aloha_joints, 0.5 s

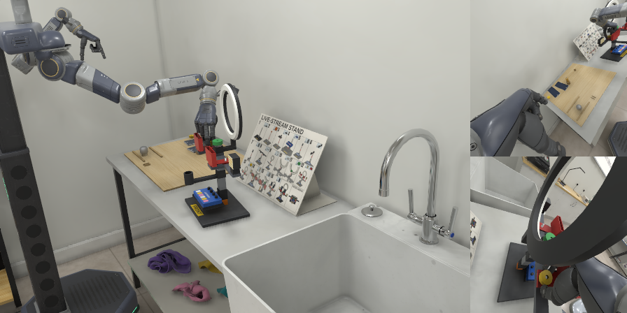R joints 36 66 -54 37 15 -109 115, 530 -502 240, -1 0 -100, -62 -79 0, 27, tips 10 25 124, 25 67 126, 7 68 126, -10 43 56, -22 42 51. L joints 92 80 -49 110 108 -96 0, 348 331 495, -8 -16 -98, -91 42 0, 62, tips 15 5 124, 15 -99 126, 6 -44 74, -10 -40 66, -21 -40 59. Torso joints 743. Base. Camera -224 -2049 828, 45 82 -36, 86 -50 -8
[1.609, 1.388, -0.849, 1.916, 1.881, -1.681, -0.005, 0.64, 0.015, 0.005, 0.124, 0.015, -0.099, 0.126, 0.006, -0.044, 0.074, -0.010, -0.040, 0.066, -0.021, -0.040, 0.059, 0.635, 1.158, -0.948, 0.654, 0.266, -1.900, 2.013, 0.28, 0.010, 0.025, 0.124, 0.025, 0.067, 0.126, 0.007, 0.068, 0.126, -0.010, 0.043, 0.056, -0.022, 0.042, 0.051, 0.743, 0.000, 0.000, 0.000]

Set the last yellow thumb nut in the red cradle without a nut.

[1.609, 1.388, -0.849, 1.916, 1.882, -1.681, -0.005, 0.64, 0.015, 0.005, 0.124, 0.015, -0.099, 0.126, 0.006, -0.043, 0.073, -0.010, -0.040, 0.066, -0.021, -0.040, 0.059, 0.635, 1.158, -0.948, 0.654, 0.267, -1.901, 2.013, 0.36, 0.015, 0.022, 0.124, 0.024, 0.072, 0.126, 0.007, 0.072, 0.126, -0.010, 0.041, 0.063, -0.022, 0.041, 0.057, 0.743, 0.000, 0.000, 0.000]
